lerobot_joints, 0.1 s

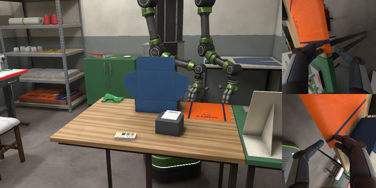R joints -47 6 73 -6 -80 96, 434 -6 800, 48 -54 -69, 46 -52 72, 27, tips 0 -22 145, 12 22 147, -12 22 147. L joints 8 2 79 5 -77 -58, 531 192 801, 47 -54 -70, -46 52 -72, 27, tips 0 22 145, 12 -22 147, -12 -22 147. Torso joints 734. Base. Camera 1889 -640 1344, -94 18 -30, 20 98 -2
{"right_j1.pos": -47.0, "right_j2.pos": 6.2, "right_j3.pos": 73.0, "right_j4.pos": -6.1, "right_j5.pos": -79.9, "right_j6.pos": 96.5, "right_grip.pos": 21, "right_thumb_x.pos": 0.0, "right_thumb_y.pos": -21.9, "right_thumb_z.pos": 145.4, "right_index_x.pos": 11.5, "right_index_y.pos": 22.1, "right_index_z.pos": 146.8, "right_middle_x.pos": -11.5, "right_middle_y.pos": 22.2, "right_middle_z.pos": 146.7, "left_j1.pos": 8.1, "left_j2.pos": 1.7, "left_j3.pos": 78.7, "left_j4.pos": 5.0, "left_j5.pos": -77.3, "left_j6.pos": -57.5, "left_grip.pos": 22, "left_thumb_x.pos": 0.0, "left_thumb_y.pos": 22.3, "left_thumb_z.pos": 145.3, "left_index_x.pos": 11.5, "left_index_y.pos": -22.2, "left_index_z.pos": 147.0, "left_middle_x.pos": -11.5, "left_middle_y.pos": -22.1, "left_middle_z.pos": 146.9, "t1.pos": 734.2, "forward.pos": 0.0, "left.pos": 0.0, "turn_left.pos": 0.0}

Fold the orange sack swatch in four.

{"right_j1.pos": -53.0, "right_j2.pos": 8.7, "right_j3.pos": 64.9, "right_j4.pos": -19.5, "right_j5.pos": -78.0, "right_j6.pos": 106.2, "right_grip.pos": 14, "right_thumb_x.pos": 0.0, "right_thumb_y.pos": -16.9, "right_thumb_z.pos": 145.4, "right_index_x.pos": 11.5, "right_index_y.pos": 17.4, "right_index_z.pos": 147.0, "right_middle_x.pos": -11.5, "right_middle_y.pos": 17.4, "right_middle_z.pos": 146.9, "left_j1.pos": 14.0, "left_j2.pos": -0.5, "left_j3.pos": 76.1, "left_j4.pos": 18.7, "left_j5.pos": -67.1, "left_j6.pos": -68.5, "left_grip.pos": 14, "left_thumb_x.pos": 0.0, "left_thumb_y.pos": 17.3, "left_thumb_z.pos": 145.3, "left_index_x.pos": 11.5, "left_index_y.pos": -16.2, "left_index_z.pos": 147.0, "left_middle_x.pos": -11.5, "left_middle_y.pos": -16.1, "left_middle_z.pos": 146.9, "t1.pos": 734.4, "forward.pos": 0.1, "left.pos": 0.0, "turn_left.pos": 0.0}
